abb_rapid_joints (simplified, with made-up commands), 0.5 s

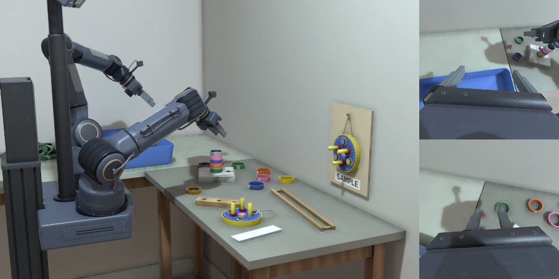R joints -23 73 52 62 79 -61 63, 604 237 146, 67 26 -70, 36 -93 0, 38. L joints 10 -11 -33 102 23 51 107, 382 473 256, 70 -12 -71, -17 -98 0, 110. Torso joints 435. Base. Camera -172 -1765 579, 34 92 -21, 94 -35 -1
T_ROB_R: MoveAbsJ [-22.5,73.1,51.9,61.5,79.3,-60.8,62.7], v10, fine, tool0;
T_ROB_R: g_MoveTo 37.6;
T_ROB_L: MoveAbsJ [10.4,-11.1,-33.2,102.1,23.4,50.7,107.5], v10, fine, tool0;
T_ROB_L: g_MoveTo 110.0;
Set_torso [435.2];
Set_base [0.0,0.0,0.0];

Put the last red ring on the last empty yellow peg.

T_ROB_R: MoveAbsJ [-25.4,83.0,48.4,53.8,75.4,-53.5,62.8], v200, fine, tool0;
T_ROB_L: MoveAbsJ [10.4,-11.1,-33.1,102.1,23.3,50.7,107.5], v10, fine, tool0;
